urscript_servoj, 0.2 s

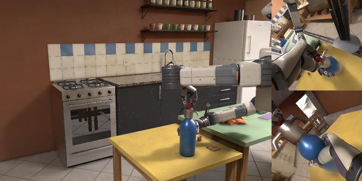R joints 25 30 -57 84 133 -28 -17, 476 36 140, -32 92 -21, 94 33 0, 86, tips 15 -1 125, 21 102 125, 4 98 126, -13 98 122, -28 95 107. L joints 85 26 -89 85 123 -83 -83, 477 36 298, -1 -1 -100, 75 66 -1, 15, tips 21 -30 124, 23 -62 125, 5 -58 124, -10 -43 56, -22 -41 51. Torso joints 762. Base. Camera -151 1212 641, 64 -74 -20, -76 -65 -1
servoj([0.4417, 0.5303, -0.9915, 1.4683, 2.3166, -0.4915, -0.3040]) # right
rq_move(26) # right
set_thumb([0.015, -0.001, 0.125]) # right
set_index([0.021, 0.102, 0.125]) # right
set_middle([0.004, 0.098, 0.126]) # right
set_ring([-0.013, 0.098, 0.122]) # right
set_little([-0.028, 0.095, 0.107]) # right
servoj([1.4921, 0.4575, -1.5467, 1.4797, 2.1506, -1.4538, -1.4452]) # left
rq_move(215) # left
set_thumb([0.021, -0.030, 0.124]) # left
set_index([0.023, -0.062, 0.125]) # left
set_middle([0.005, -0.058, 0.124]) # left
set_ring([-0.010, -0.043, 0.056]) # left
set_little([-0.022, -0.041, 0.051]) # left
set_torso([0.762])
set_base([0.000, 0.000, 0.0000])

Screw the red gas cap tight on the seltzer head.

servoj([0.4525, 0.5302, -0.9988, 1.4593, 2.3165, -0.5008, -0.2939]) # right
rq_move(63) # right
set_thumb([0.015, 0.014, 0.126]) # right
set_index([0.021, 0.098, 0.127]) # right
set_middle([0.004, 0.091, 0.126]) # right
set_ring([-0.013, 0.095, 0.123]) # right
set_little([-0.028, 0.096, 0.106]) # right
servoj([1.4950, 0.4538, -1.5496, 1.4802, 2.1488, -1.4617, -1.4462]) # left
rq_move(255) # left
set_thumb([0.015, -0.038, 0.121]) # left
set_index([0.023, -0.058, 0.124]) # left
set_middle([0.006, -0.057, 0.123]) # left
set_little([-0.021, -0.041, 0.051]) # left
